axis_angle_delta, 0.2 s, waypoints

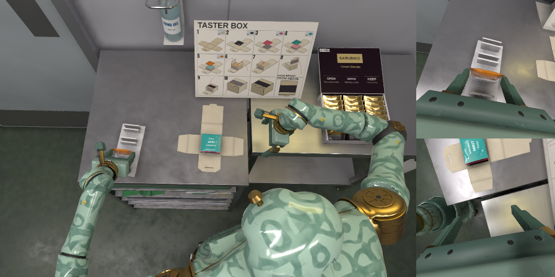R 395 -171 961, 11 23 -97, 91 -41 0, 110. L 530 312 918, 59 -30 -75, -46 -89 -1, 69. Base. Camera 117 144 1934, 33 -13 -93, -35 -94 0

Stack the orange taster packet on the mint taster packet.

right position: 0.0 0.0 0.0
left position: 0.0 0.0 1.0; gripper: 6.7
base: 0.0 0.0 0.0
